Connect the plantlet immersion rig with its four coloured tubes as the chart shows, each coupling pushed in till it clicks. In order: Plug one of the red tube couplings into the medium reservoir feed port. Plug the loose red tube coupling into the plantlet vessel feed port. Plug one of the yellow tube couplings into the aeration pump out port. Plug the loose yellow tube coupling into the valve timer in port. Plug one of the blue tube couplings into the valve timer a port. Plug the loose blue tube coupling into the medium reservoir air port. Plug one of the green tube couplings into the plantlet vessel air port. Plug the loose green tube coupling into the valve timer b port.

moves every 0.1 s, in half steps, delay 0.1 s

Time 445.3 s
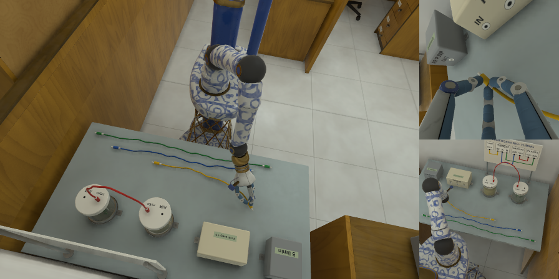C558 R563763334525572436478569569011t500479646i510503647m491503646e545642406

R593488453499536502500e674564583
R597488451499538502500e634570572
R597490451499538502500e592568552
R592496450498536503500
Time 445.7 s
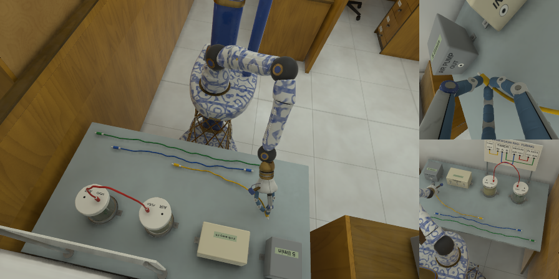C558 R581763325507574433495567574011t500479646i510503647m491503646e578653419

R586502449498534503500
R569506450497530501500
R548512454497522501500e495562469
R529514464499512502500e484548467
